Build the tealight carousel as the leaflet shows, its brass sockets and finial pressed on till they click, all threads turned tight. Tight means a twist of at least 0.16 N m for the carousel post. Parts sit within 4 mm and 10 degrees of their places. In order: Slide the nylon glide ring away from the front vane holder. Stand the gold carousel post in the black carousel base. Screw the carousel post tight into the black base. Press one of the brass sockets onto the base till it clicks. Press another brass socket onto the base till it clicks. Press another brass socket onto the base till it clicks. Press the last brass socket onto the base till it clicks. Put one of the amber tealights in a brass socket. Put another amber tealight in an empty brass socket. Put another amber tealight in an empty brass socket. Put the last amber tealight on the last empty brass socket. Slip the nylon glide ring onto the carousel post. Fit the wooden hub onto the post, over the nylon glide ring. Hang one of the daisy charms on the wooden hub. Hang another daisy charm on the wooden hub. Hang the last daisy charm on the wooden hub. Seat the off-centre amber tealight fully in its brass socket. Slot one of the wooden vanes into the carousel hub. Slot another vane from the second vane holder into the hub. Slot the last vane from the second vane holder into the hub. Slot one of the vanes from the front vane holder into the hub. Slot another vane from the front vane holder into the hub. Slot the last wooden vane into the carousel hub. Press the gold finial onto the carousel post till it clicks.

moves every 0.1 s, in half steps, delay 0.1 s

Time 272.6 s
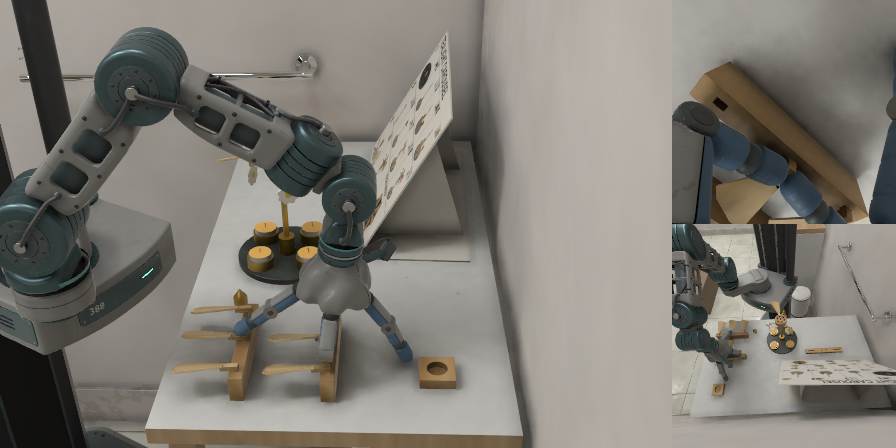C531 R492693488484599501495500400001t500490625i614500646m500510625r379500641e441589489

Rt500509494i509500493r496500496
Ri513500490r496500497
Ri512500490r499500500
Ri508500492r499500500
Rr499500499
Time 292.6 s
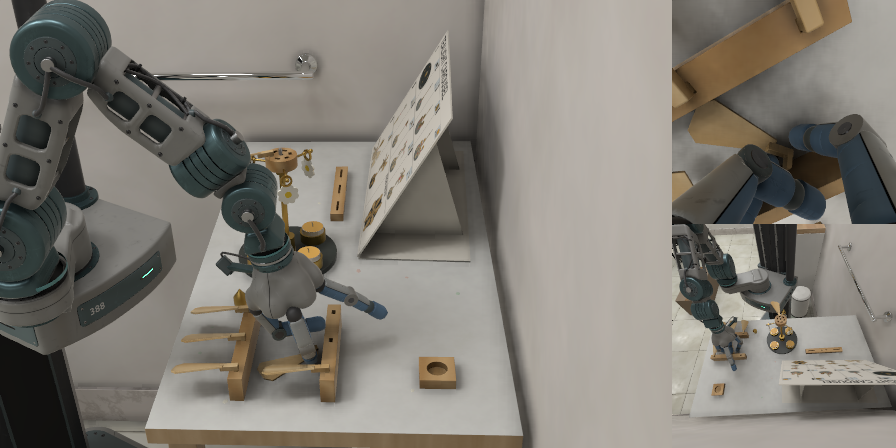C531 R485694492522597506594477527069t500528621i520500657m500617644r481500658e419579488

R490500512502472500500
R488500512502472498500
R488500510502472498500r499500499
R490500510502472500500
R490500508500474504500
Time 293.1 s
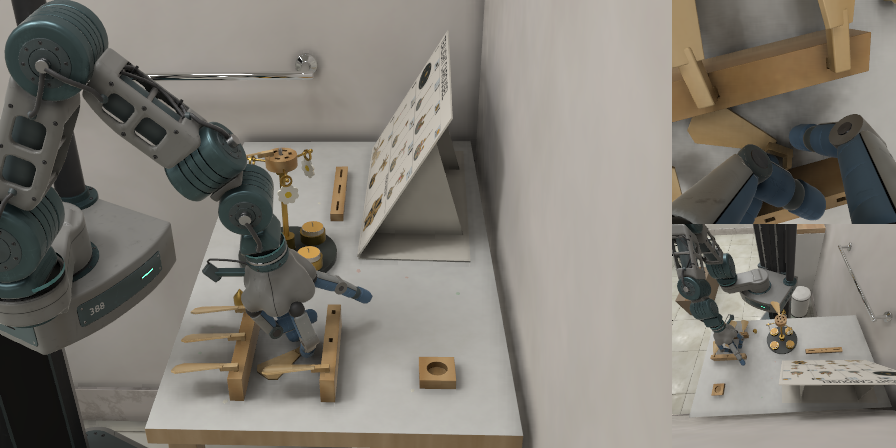C531 R482695495520597512583477550069t500528621i520500657m500617644r480500657e419579487

R492500508498474506500
R492500508498472508500
R492500506498472508500r500500501
R492498504500474506500
R492498504504474502500
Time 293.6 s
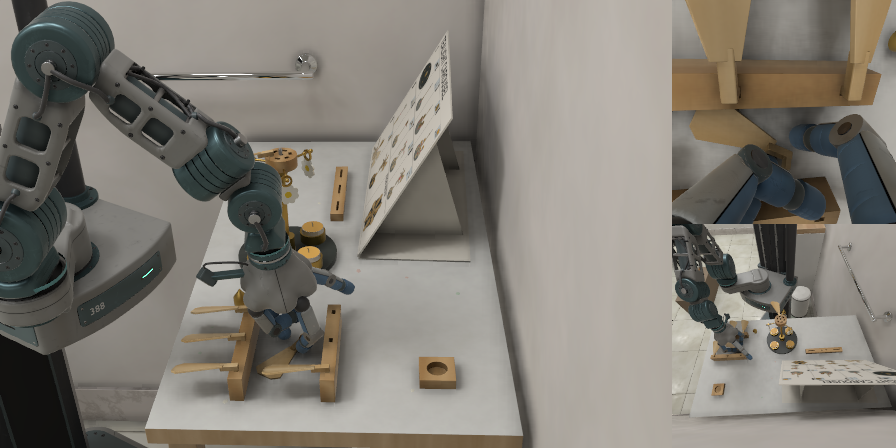C531 R479694497511598514569482570069t500528621i520500657m500617644r480500657e420580487

R492500504504476502500
R494500502504482502500
hold
Rr501500499
R500500500500500500500
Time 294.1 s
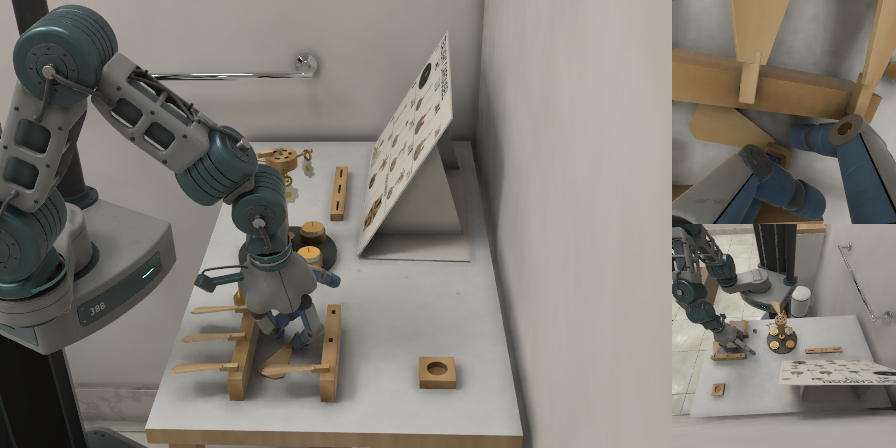C531 R478694498507598519558481579069t500528621i520500657m500617644r480500658e421581486

hold
hold
hold
R506500504496490496500r499500501
R512502506494482494500
R514502508492480494500
